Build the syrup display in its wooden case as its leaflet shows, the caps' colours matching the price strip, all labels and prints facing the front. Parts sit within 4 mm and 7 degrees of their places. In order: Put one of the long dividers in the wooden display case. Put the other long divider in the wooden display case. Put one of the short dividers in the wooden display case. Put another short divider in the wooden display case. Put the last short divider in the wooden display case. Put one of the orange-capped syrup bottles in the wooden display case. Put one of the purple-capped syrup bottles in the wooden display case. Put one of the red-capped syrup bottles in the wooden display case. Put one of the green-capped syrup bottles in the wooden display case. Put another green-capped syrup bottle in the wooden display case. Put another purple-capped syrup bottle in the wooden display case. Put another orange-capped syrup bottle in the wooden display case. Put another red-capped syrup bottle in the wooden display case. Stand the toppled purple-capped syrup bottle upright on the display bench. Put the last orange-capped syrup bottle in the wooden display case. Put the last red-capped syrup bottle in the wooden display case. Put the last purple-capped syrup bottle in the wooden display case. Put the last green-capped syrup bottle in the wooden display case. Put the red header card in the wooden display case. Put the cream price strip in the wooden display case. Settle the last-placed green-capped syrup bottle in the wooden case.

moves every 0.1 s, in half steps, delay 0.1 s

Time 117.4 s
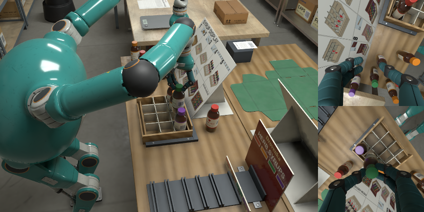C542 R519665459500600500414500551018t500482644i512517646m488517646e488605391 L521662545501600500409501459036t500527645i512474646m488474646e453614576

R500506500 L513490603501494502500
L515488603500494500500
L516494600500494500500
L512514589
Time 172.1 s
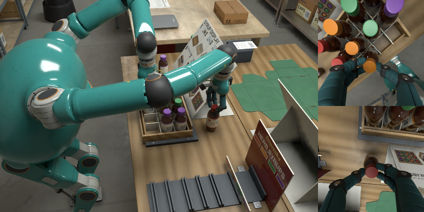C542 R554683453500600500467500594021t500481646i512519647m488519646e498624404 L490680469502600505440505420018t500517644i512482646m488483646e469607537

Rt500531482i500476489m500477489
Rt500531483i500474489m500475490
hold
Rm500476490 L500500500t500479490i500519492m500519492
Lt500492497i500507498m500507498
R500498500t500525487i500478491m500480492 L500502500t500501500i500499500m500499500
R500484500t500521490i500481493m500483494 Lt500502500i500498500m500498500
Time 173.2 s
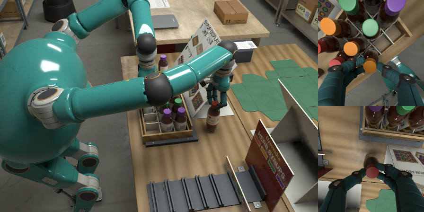C542 R554678453500600500467500594019t500483644i512519646m488518646e497622404 L490680469502600505440505420025t500521644i512478646m488479646e470608537

R459434517500514500500t500527486i500476490m500477490 L505460521500498500500t500503501i500497500m500496500
R444422522500518500500t500530483i500473488m500475488 L517472549500492500500t500504501
R438416524498518501500m500475489 L529488577498488501500t500504501m500497500e480498562
R437412527498518501500t500530484i500474488 L536500595498486501500i500498501e477506574
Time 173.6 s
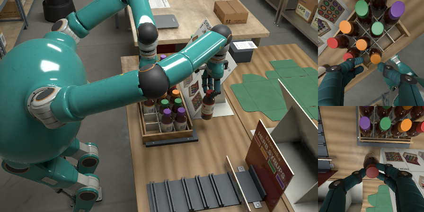C542 R546664456501600500476500597018t500483644i512518646m488518646e494614403 L492672475503600504442505419032t500524645i512475646m488475646e467605542

R435414527501520502500 L538504601498486501500e476514576
R426426531501520502500 L538506601498486501500t500501500e475516573
R417444534501520502500 L537506599498486501500e473518567
R405466538500520500500 L538506601498486501500e471516561
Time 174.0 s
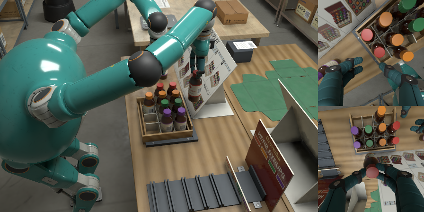C542 R529645463500600500492500600018t500483644i512518646m488518646e487601403 L501673499501600503452503412036t500527645i512473647m488474646e460608562

R401488539500520500500 L538508601498486501500
R398496542501520502500e479470501 L540504600498486501500
R400502542501520502500e480472509 L538506601500486500500
R400506542499518503500e488484513 L537506597500486500500
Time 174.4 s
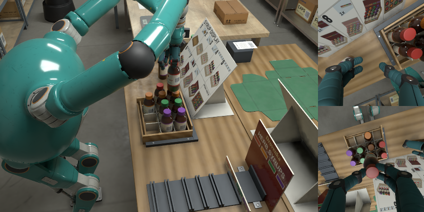C542 R511643471501600500505500600018t500483644i512518646m488518646e484596402 L508674518500600501460501408037t500527645i512473647m488474646e456611571

R401512539501520502500e500498517 L535506592498486501500
R420538533501522502500e514518516 L527504571498490501500
R442566523501522502500 L519502546500494500500
R471586513501518502500 L510502522
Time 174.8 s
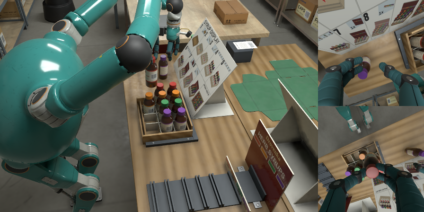C542 R489649480500600500522500598018t500483644i512518646m488518646e485597406 L515676539499600499469499405037t500527645i512473647m488474646e451615578

R491588503501514502500
R500572500500508500500
R500546500 L499500498
R500522500
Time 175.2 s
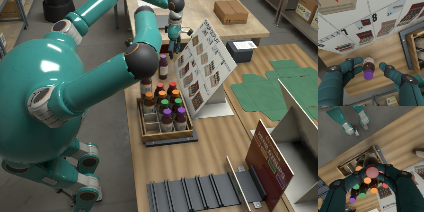C542 R487664481500600500530500595018t500483644i512518646m488518646e488601407 L516676540499600500470500405037t500527645i512473647m488474646e451616578

hold
hold
hold
R502500499504498499500 L486504507
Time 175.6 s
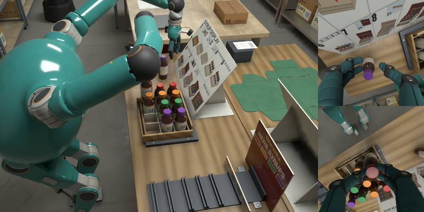C542 R487667481500600500530500595018t500483644i512518646m488518646e489603407 L515676540500600500470500405037t500527645i512473647m488474646e451615578

R503502501508498497500 L469508513
R503504501506498498500 L450516522
R501510502 L444522526
R500520500e503502501 L460526518500498500500
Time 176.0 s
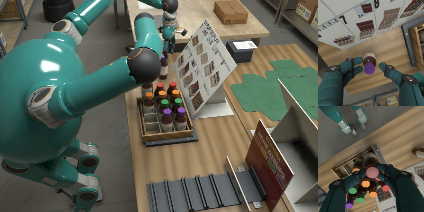C542 R487668481502600503529496596018t500483644i512518646m488518646e489603405 L508678544500600500470500405037t500527645i512473647m488474646e446616582

R500528500e503504503 L486524507t500497500i500505499m500504500
R500538500e508512504 L498520501t500489500i500513499m500511500
R500548500e511520502 L500514500t500489500i500512500m500511500
R500540500e509516501 L500506500t500497499i500502499m500502499
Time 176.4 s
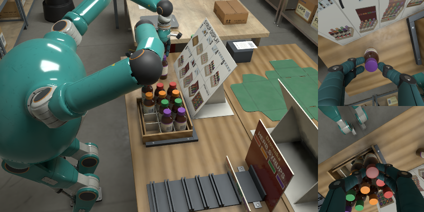C542 R487677481501600503529496596018t500483644i512518646m488518646e491606406 L504683545500600500471500404022t500520646i512482647m488481647e442618586

R500526500e505510502 Lt500489495i500507497m500507497
R500512500 Lt500476488i500516492m500516493
Lt500471484i500522490m500522490
hold
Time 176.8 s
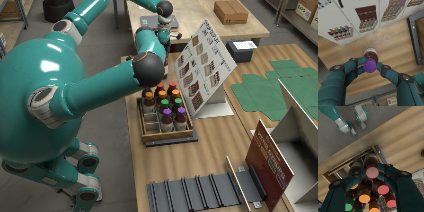C542 R487681481502600503529497596018t500483644i512518646m488518646e491607406 L504683545500600500471500404019t500518644i512482645m488481645e442618586

Lt500471485i500524490m500524490
R500500500t500523490i500479492m500481492 L500498500
R500502500t500508497i500493498m500493498 L499484498t500472485
Rt500499500i500501500m500501500 L500470494500496500500
Rt500498500i500502500m500502500 L499464485500488500500e500478489
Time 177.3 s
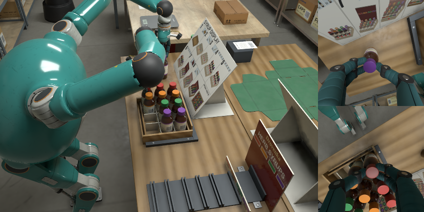C542 R487681481502600503529496596019t500482645i512519646m488518646e491607406 L504683545500600500471500404018t500517643i512483645m488482645e442618586

R500500500t500498500i500503500m500503500 L497466473500478500500
R500486500t500497500i500504500m500504500 L496468463500470500500
R499468498t500494500i500505500m500505500 L496468459500466500500
R499446490 L495468457500464500500
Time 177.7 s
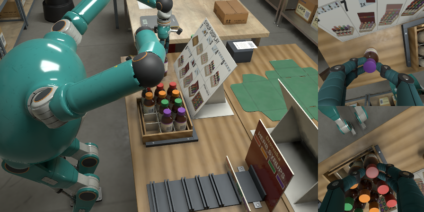C542 R487680481501600503529497596026t500479645i512522646m488522646e491607406 L504675540500600500485500401018t500517643i512483646m488482645e443613583

R498434475i500502500 L495468455500462500500
R498448446e480478443 L495468455500464500500
R495474415498500501500e479490416 L495468455498464501500
R494488398e476500402 L495468455499462503500
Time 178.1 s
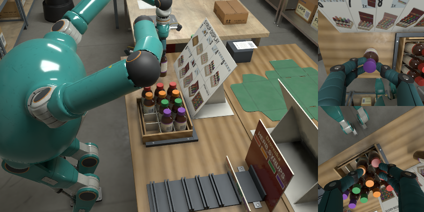C542 R487668475502600503529496596034t500474645i512525646m488525646e488603399 L503669531500600500513500401018t500517643i512483646m488482645e446609579

R495492396t500500501e470508398 L495468455501462502500
R495492396e464512398 L495468457500464500500
R494492394e458520400 L495470457500464500500
R494492394496500501500e451522403 L497468456500464500500
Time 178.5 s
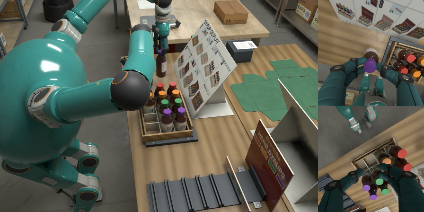C542 R486666453502600503529497596035t500474645i512525646m488525646e481604376 L502662521500600500540500408018t500517643i512483646m488482645e449604573

R494494394e444526407 L495470455500464500500i500525489
R495492396e436530410 L495468455500464500500
R495490396e432534416 L495468455500462500500
R494492394e426538422 L495470457500462500500e509482467
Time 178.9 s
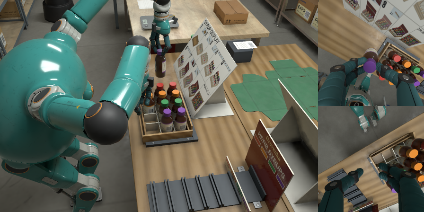C542 R484664430501600502529498596034t500474646i512525646m488525646e469610355 L501655511500600500563500422018t500517643i512483646m488482645e451599566

R494494394 L495468457500464500500e515492469
R493492396496500501500 L495470457499464503500
R495490396 L495470455498464501500
R495492396 L494478453500464500500e511486464
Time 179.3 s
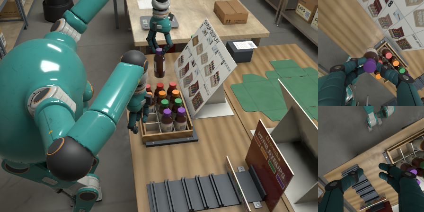C542 R483662404501600501529499596034t500474646i512525646m488525646e448622337 L500648501500600500584500446018t500517643i512483646m488482645e453595557

R495494396 L495484451500462500500e517496464
R496500404 L495492451500462500500e516496462
R497510418 L495496449500464500500
R496522448 L494498447500464500500e513494459
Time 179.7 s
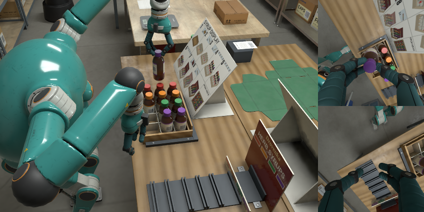C542 R482661385500600501529499596034t500474646i512525646m488525646e435629331 L500645491500600500595500468018t500517643i512483646m488482645e456594551

R498528477 L496500446500464500500e518502460
R501520496e489496500 L496500448500462500500e515500459
R502508499498500501500 L496498448500462500500
L494498447498464501500e512498455
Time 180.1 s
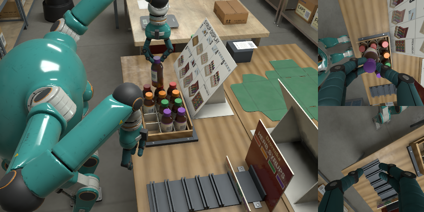C542 R481666378500600501529499596034t500474646i512525646m488525646e429631330 L499645480500600500600500495018t500517643i512483646m488482645e459594542

L493500445498464501500e515506459
L494500447500464500500
L494500447500462500500
L494498447500462500500t500473486i500525488m500525489
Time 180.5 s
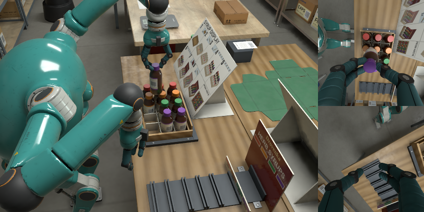C542 R481666378500600500529500596034t500474646i512525646m488525646e429631330 L498645467500600500597500526018t500517643i512483645m488482645e461593530

L494498447500464500500e504502452
L495502449500464500500e510512456
L495508451500464500500
L495514451500464500500
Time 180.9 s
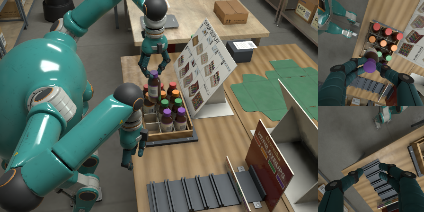C542 R481666378500600500529500596034t500474646i512525646m488525646e429631330 L496646455500600500586500552018t500517643i512483645m488482645e462594519

L496520453500462500500
L496528459500462500500e508516468
L497532467498464501500e513522478
L499538479498464501500e511518488
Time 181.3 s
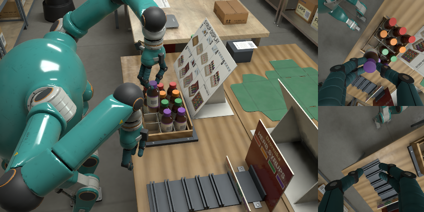C542 R481666378500600500529500596034t500474646i512525646m488525646e429631330 L495651445500600500568500573018t500517643i512483645m488482645e464597512

L499544490500466500500
L498548494500472500500
L499548498500480500500
L500544500500488500500
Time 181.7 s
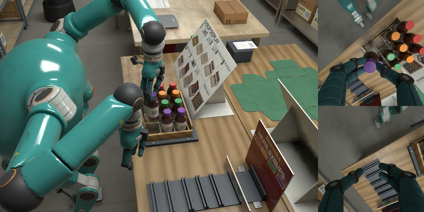C542 R481666378500600500529500596034t500474646i512525646m488525646e429631330 L495661443500600500549500587018t500517643i512483645m488482645e465600511

L500538500
L500522500
hold
hold
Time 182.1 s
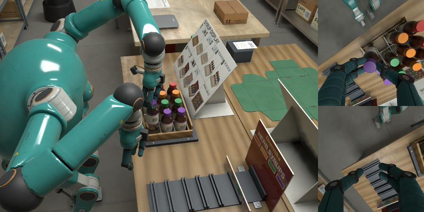C542 R481666378500600500529500596034t500474646i512525646m488525646e429631330 L495668443500600500546500589018t500517643i512483645m488482645e466602511

L501508504496502501500
L504522505492504503500
L504544505
L503556501
